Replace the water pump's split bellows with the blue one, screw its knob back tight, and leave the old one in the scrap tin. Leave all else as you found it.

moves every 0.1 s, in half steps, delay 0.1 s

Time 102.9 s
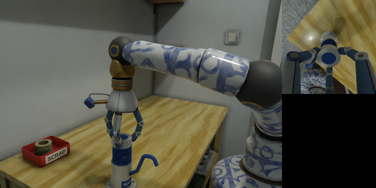C514 R490570390500600500528500596051t500466646i528517646m472518646e561523351

R501496502500548500500
R501496502500548500500i460479474m539474474e501494504
R501496502500548500500
R500496502500548500500i458482474m537473474
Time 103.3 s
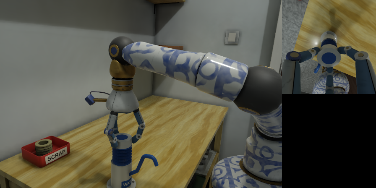C514 R490570390500600500559500580051t500466646i530515646m473519646e561523351

R500496502500548500500
R502496500500536502500
R502496500500524500500
R500496502500518500500e501492504
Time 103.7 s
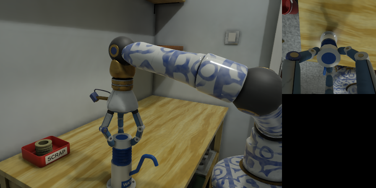C514 R490571390500600500580500560051t500466646i529517646m472518646e560525350

R500496502500516500500
R501496502500516502500e505486503
R502496500500520500500
R500496500500530500500
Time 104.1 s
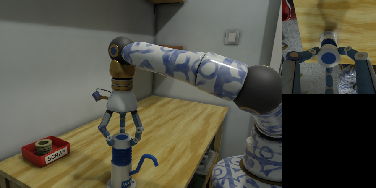C514 R490571390500600500586500551051t500466646i529517646m472518646e561523351

R500496502500542500500
R501496502500548502500
R501494502500548502500
R500494502500538500500
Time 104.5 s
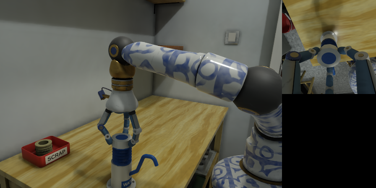C514 R490571390500600500598500522051t500466646i530516646m473519646e560525350

R500496502500526500500i457483474m537472474
R501496502500522500500
R501494504500522500500
R501494504500520502500i456485474m535470474
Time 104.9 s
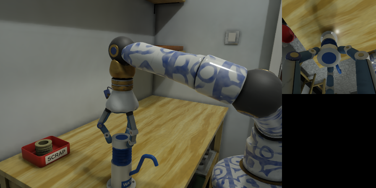C514 R490571390501600500600499504051t500466646i531515646m474520646e560526350

R502500500500496500500
Ri455486474m534469474
hold
hold
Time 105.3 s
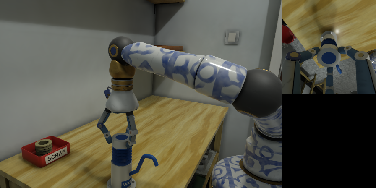C514 R490571390501600500600499506051t500466646i530516646m473518646e560525350

hold
Rt500520493i470490487m524482488
Rt500504499i494498499m504496499
Rt500499500i501500500m499500500e503490503
Rt500499500i501501500m499500500
Rt500499500i501501500m499500500
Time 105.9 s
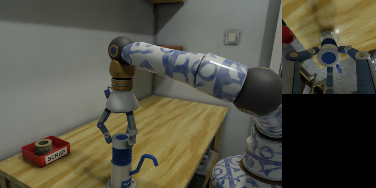C514 R490570390501600500600499505056t500463646i532516646m472520646e560524350

Rt500498500i501502500m498501500
Rt500493500i506505500m491504500
R500498500t500485500i511509500m485506500
Rt500482500i514510500m483507500
Rt500482500i515509500m483507500
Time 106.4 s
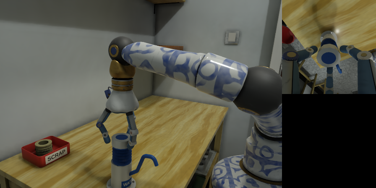C514 R490570390501600500600499505075t500453646i539522647m462524647e560524350

Rt500490500m489505500
hold
hold
Ri501501500
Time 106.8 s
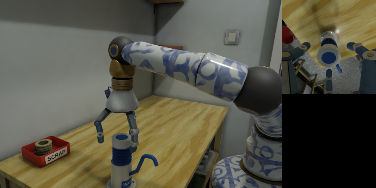C514 R490570390501600500600499505103t500440646i552530647m448530647e560524350

hold
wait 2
Re503490503
hold
hold
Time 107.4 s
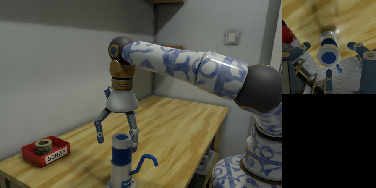C514 R491570390501600500600499505104t500440646i552530647m448530647e561523351

R500498500
R500490500
R500476500499500504500
R502462500499500512500
